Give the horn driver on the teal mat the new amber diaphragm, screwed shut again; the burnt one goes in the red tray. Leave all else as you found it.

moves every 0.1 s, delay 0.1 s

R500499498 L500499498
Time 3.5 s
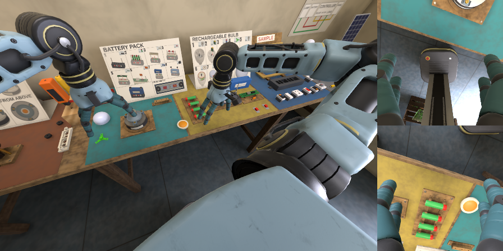C551 R524594343500600500420500440112t519434631i519566631m481566631r481434631e592530309 L435573315500600500580500560112t519566631i519434631m481434631r481566631e402529247 E463551

R500497498 L500497498
R500491498e500493501 L500491498e501492501
R500482499e500484501 L500483499e501483501
R500474499e500476501 L500474499e501476501
R500468498e500473500 L500468498e502472501
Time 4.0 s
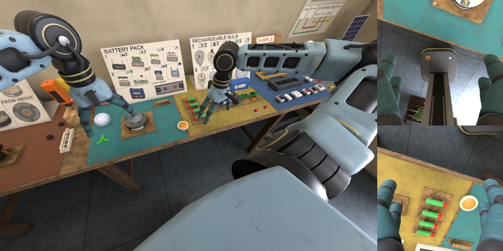C551 R524593343500600500420500440112t519434631i519566631m481566631r481434631e592531308 L435572315500600500580500560112t519566631i519434631m481434631r481566631e402529246 E463551

R501469498e500474500 L500469498e501473501
R501470499e500474501 L500470498e501473501
R500471499e500474501 L500471499e501472501
R500471499e499474501 L500472499e501472501
R500472498e500474501 L499473499e501473500
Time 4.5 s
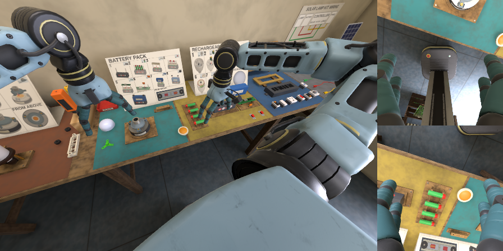C551 R524592343500600500420500440112t519434631i519566631m481566631r481434631e592531308 L435571315500600500580500559112t519566631i519434631m481434631r481566631e402529247 E463551

R500476498e500475501 L499476498e500475500
R500482498e499478502 L499482498e499479500
L500490498
hold
hold
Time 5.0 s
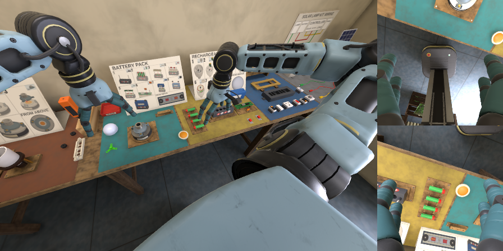C551 R524594343500600500420500440112t519434631i519566631m481566631r481434631e592530309 L435573315500600500580500560112t519566631i519434631m481434631r481566631e402529247 E463551

hold
R500490498
R500481498
R500472498
R501467499
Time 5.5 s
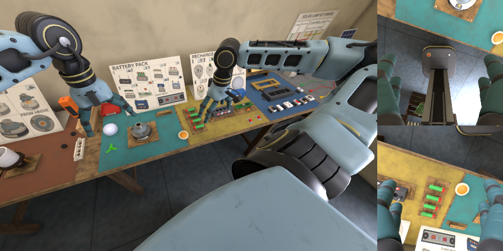C551 R524590343500600500420500440112t519434631i519566631m481566631r481434631e592529308 L435573315500600500580500560112t519566631i519434631m481434631r481566631e402528246 E463551

R500469499
R500476498
R500486498
hold
hold
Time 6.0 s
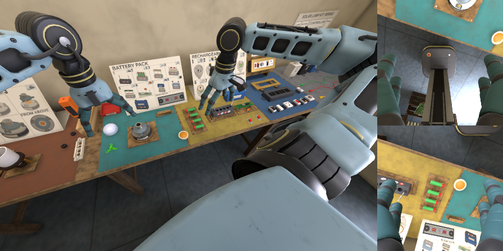C551 R524580343500600500420500440112t519434631i519566631m481566631r481434631e592528308 L435573315500600500580500560112t519566631i519434631m481434631r481566631e402528246 E463551

hold
hold
hold
R500499497
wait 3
B501500499
B505502493
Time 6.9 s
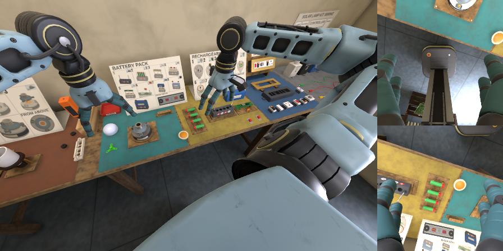C551 R524580342500600500420500440112t519434631i519566631m481566631r481434631e592528307 L435573315500600500580500560112t519566631i519434631m481434631r481566631e402528246 E463551

R500499498 B512506481
B521510467
B529513455
B536516445
B541518436
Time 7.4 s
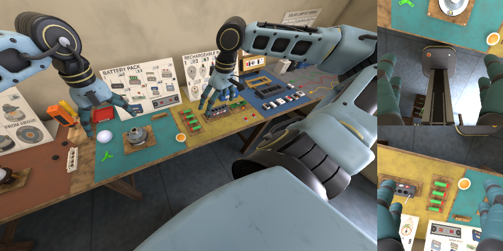C551 R524580343500600500420500440112t519434631i519566631m481566631r481434631e591528308 L435572315500600500580500560112t519566631i519434631m481434631r481566631e401529247 E463551

B545519430
B547520428
B548520427
B546519429
B543518434
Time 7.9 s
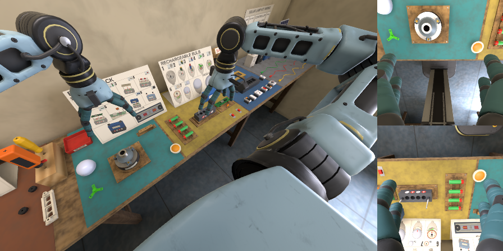C551 R524580342500600500420500440112t519434631i519566631m481566631r481434631e592528308 L435573315500600500580500560112t519566631i519434631m481434631r481566631e402528247 E463551

B538516442
B531514452
B523511463
B515507476
B507503490
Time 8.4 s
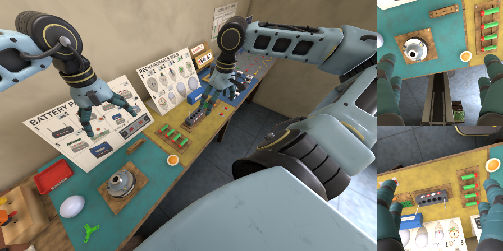C551 R524580342500600499420500440112t519434631i519566631m481566631r481434631e593528306 L436573314500600499580500560112t519566631i519434631m481434631r481566631e403528246 E463551

hold
hold
hold
hold
hold
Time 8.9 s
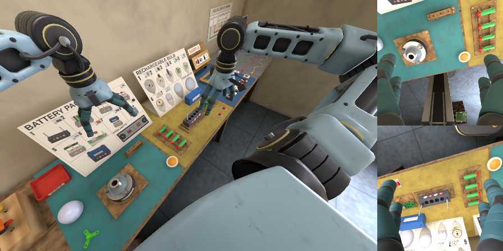C551 R524580342500600500420500440112t519434631i519566631m481566631r481434631e592528308 L435572315500600500580500560112t519566631i519434631m481434631r481566631e402528247 E463551

hold
hold
hold
E505500
E523500
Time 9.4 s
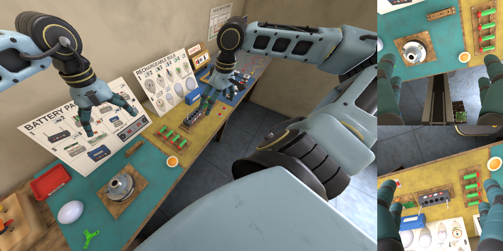C551 R524580342500600500420500440112t519434631i519566631m481566631r481434631e592528307 L435573315500600500580500560112t519566631i519434631m481434631r481566631e402528246 E463551

E552499
E584499
E614499
E636498
E650498
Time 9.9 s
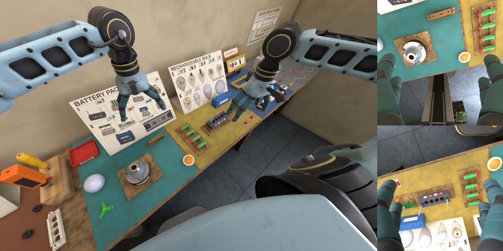C551 R557580328500600500405500468112t519434631i519566631m481566631r481434631e611528274 L464573329500600500595500532112t519566631i519434631m481434631r481566631e412528274 E481551

E654498
E647498
E631498
E605499
E573499
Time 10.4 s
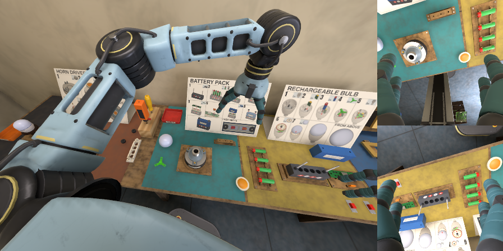C550 R609580253500600500411500546112t519434631i519566631m481566631r481434631e608528177 L546573321500600500589500454112t519566631i519434631m481434631r481566631e470529321 E527551

hold
hold
hold
hold
hold
